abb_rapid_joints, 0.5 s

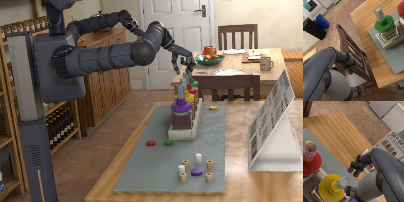R joints 100 42 -86 111 64 -85 78, 559 -134 264, 3 5 -100, 99 -12 2, 26, tips 14 25 125, 24 67 126, 6 65 125, -10 42 57, -22 41 51. L joints 125 76 -110 114 92 -65 20, 500 320 285, 0 0 -100, -94 34 0, 32, tips 15 -23 125, 24 -70 126, 6 -70 126, -10 -40 66, -22 -39 60. Torso joints 673. Base. Camera 29 -1897 669, 20 94 -28, 97 -23 -8
T_ROB_R: MoveAbsJ [99.5,41.6,-86.4,111.1,63.8,-84.9,77.8], vmax, fine, tool0;
T_ROB_R: g_MoveTo 25.9;
T_ROB_R: Set_thumb [13.8,25.2,124.6];
T_ROB_R: Set_index [24.2,66.9,125.9];
T_ROB_R: Set_middle [5.9,65.3,124.9];
T_ROB_R: Set_ring [-9.9,42.4,56.6];
T_ROB_R: Set_little [-22.0,41.3,51.4];
T_ROB_L: MoveAbsJ [125.3,76.0,-110.2,114.1,91.5,-64.5,19.5], vmax, fine, tool0;
T_ROB_L: g_MoveTo 31.9;
T_ROB_L: Set_thumb [15.1,-23.1,124.6];
T_ROB_L: Set_index [24.2,-69.9,125.6];
T_ROB_L: Set_middle [5.8,-70.1,125.7];
T_ROB_L: Set_ring [-10.2,-40.0,66.3];
T_ROB_L: Set_little [-21.7,-38.7,59.9];
Set_torso [672.5];
Set_base [0.0,0.0,0.0];

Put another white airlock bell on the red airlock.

T_ROB_R: MoveAbsJ [101.3,41.0,-84.9,110.0,66.1,-86.6,76.5], vmax, fine, tool0;
T_ROB_R: g_MoveTo 32.5;
T_ROB_R: Set_thumb [14.8,23.2,124.6];
T_ROB_R: Set_index [24.2,71.4,125.1];
T_ROB_R: Set_middle [5.9,69.7,124.9];
T_ROB_R: Set_ring [-9.8,40.6,63.2];
T_ROB_R: Set_little [-21.4,39.4,57.7];
T_ROB_L: g_MoveTo 31.8;
T_ROB_L: Set_thumb [14.9,-23.0,124.6];
T_ROB_L: Set_middle [5.8,-70.3,125.8];
T_ROB_L: Set_ring [-10.2,-39.9,66.2];
T_ROB_L: Set_little [-21.4,-38.7,60.0];
